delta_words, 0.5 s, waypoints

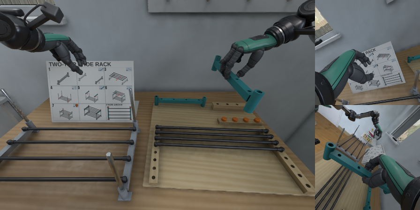R 242 180 404, -28 96 1, -96 -28 0, 17, tips 16 30 124, 24 62 125, 6 63 125, -10 43 56, -22 42 51. L -261 159 433, 21 92 32, 16 29 -94, 30, tips 15 -24 125, 24 -69 126, 6 -69 126, -10 -40 66, -21 -39 59. Base. Head 0 27. Camera 471, 0 60 80, 100 0 0

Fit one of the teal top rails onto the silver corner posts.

R left 1 up 1 near 1 tipaway 0 close 15t502519494i498490497m500493497r500499500l501500500 L left 2 near 1 tipaway 0 open 1t500500500i500500500m500501500r500499499l500500500 B482554499
